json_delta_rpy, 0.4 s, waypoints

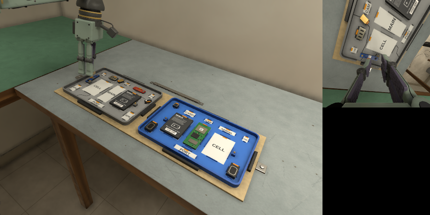R 746 160 50, -24 6 -97, -97 -10 24, 26. Camera 219 -205 381, 77 16 -62, 26 -96 7

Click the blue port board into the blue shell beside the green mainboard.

{"arm": {"position": {"x": -0.1, "y": 0.6, "z": -0.3}, "rotation": {"roll": -4.3, "pitch": 1.9, "yaw": -18.2}}}
